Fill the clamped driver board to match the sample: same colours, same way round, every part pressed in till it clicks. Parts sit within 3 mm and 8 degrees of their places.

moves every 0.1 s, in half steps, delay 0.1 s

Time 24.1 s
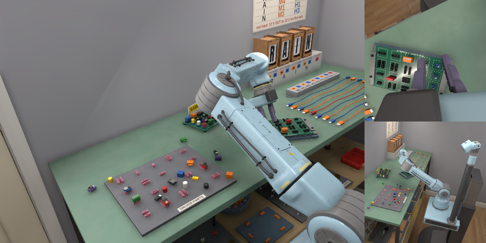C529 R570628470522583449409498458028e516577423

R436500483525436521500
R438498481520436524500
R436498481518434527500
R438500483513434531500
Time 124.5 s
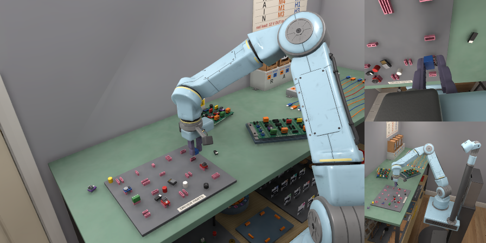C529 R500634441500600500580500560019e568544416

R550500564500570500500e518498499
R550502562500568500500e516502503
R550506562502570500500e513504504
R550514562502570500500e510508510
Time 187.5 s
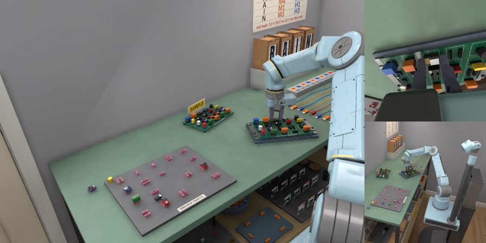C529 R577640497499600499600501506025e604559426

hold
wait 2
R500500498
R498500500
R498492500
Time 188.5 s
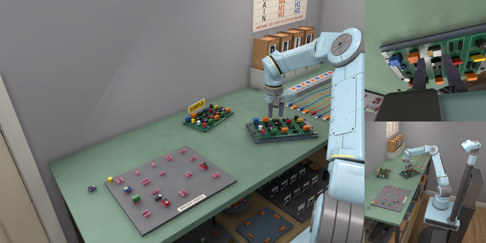C529 R575635495499600499600501505029e603557424

R408472458500514500500e463468481
R397486452500518500500e454470484
R393494449500522500500e449474487
R393496449500524500500e447478491
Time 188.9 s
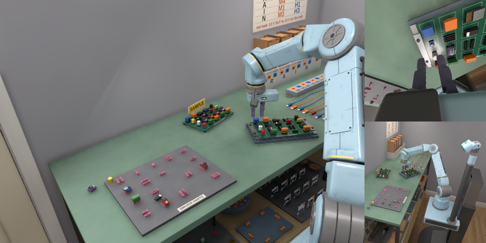C529 R554629486499600499600501494020e595550420

R397500452500524500500e446482493
R395500451500524500500e444486494
R395500451500524500500e442490494
R397500450500524500500e442492494
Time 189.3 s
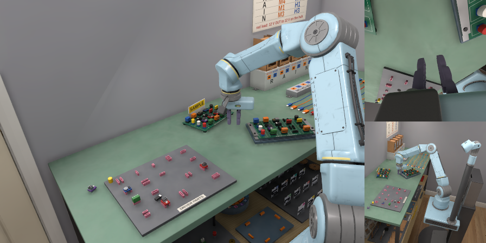C529 R531629474500600500597500475020e583546418

R397500452500524500500e440494496
R395500451500524500500e438496497
R395500451500522500500e438500497
R393500449500524502500e434504495
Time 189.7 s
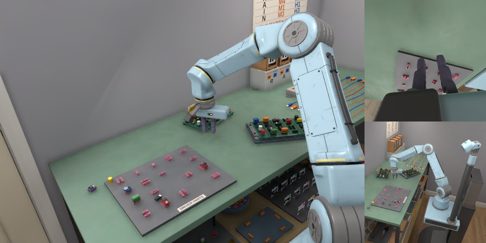C529 R508629463500600500591500458020e569544417

R395500451502524502500e432508494
R395498451502524500500e430510494
R397500452500524500500e428514495
R395500449500524500500e426518493
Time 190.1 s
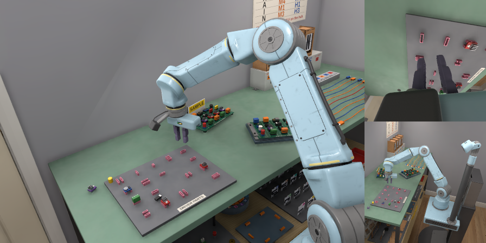C529 R485629452500600500581500442020e554546416

R397500452500524500500
R395500449500524502500
R393500449500524502500
R397502452500522500500
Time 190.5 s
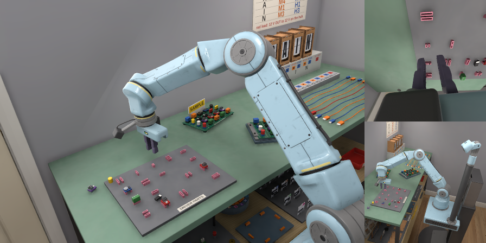C529 R462629440500600500569500427020e537550413

R395504451500520500500e418540482
R399510452502518500500e422544482
R410516456502512502500
R433520468500506502500
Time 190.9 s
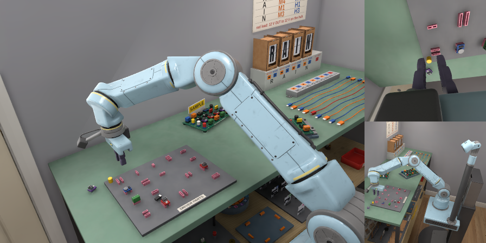C529 R442630431501600500558499419020e518559409

R461522481500504500500
R485518493
R494508499
R498502500
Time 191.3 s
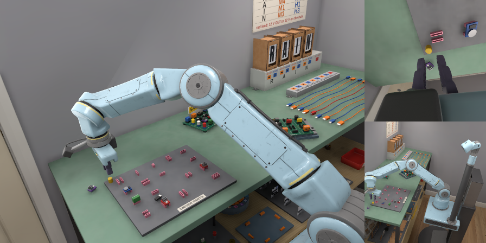C529 R432635426500600500555500417020e510565406

hold
hold
R500516502
R502530502498500502500
R502536500
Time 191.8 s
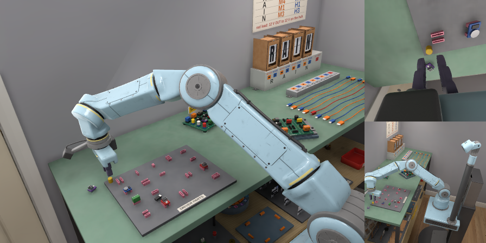C529 R432637426500600500555500417020e509566407

R500530500
R498524500
R500518500
R502512498
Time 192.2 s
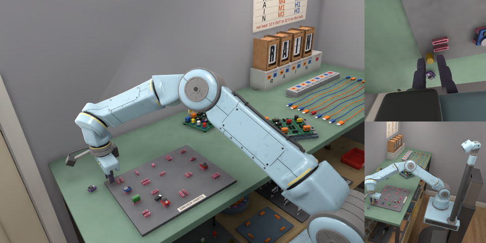C529 R432643426500600499555499417020e509568408

R503508496
hold
hold
R500500500500500500480
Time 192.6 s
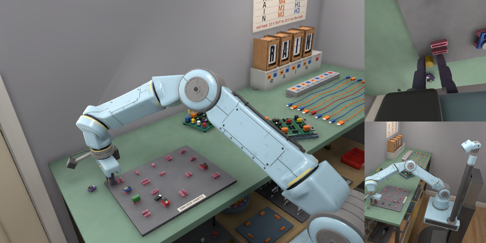C529 R433645425500600499555499417020e509568409

hold
hold
hold
hold
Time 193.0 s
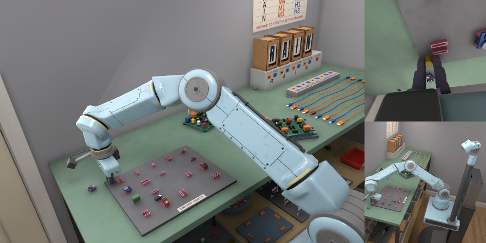C529 R433645425500600499555499417013e509568409

hold
hold
hold
R500484500
R504466503
